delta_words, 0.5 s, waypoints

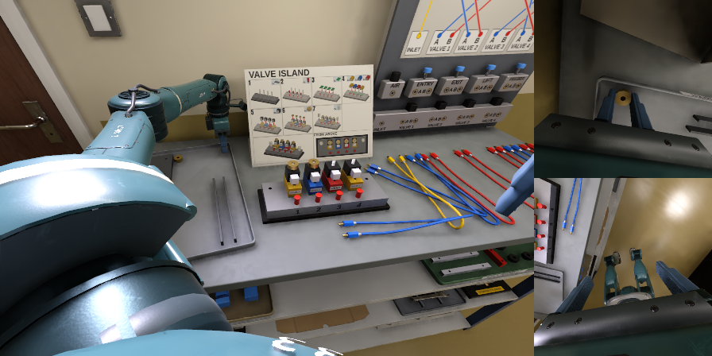R 264 147 101, 0 100 0, 70 0 -72, 110. L -152 424 678, 0 100 0, 25 0 -97, 25. Base. Head 46 40. Camera 1353, 0 64 77, 100 0 0

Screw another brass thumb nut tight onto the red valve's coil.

R right 0 L right 29 up 57 near 60 close 24 B500500500 E499500
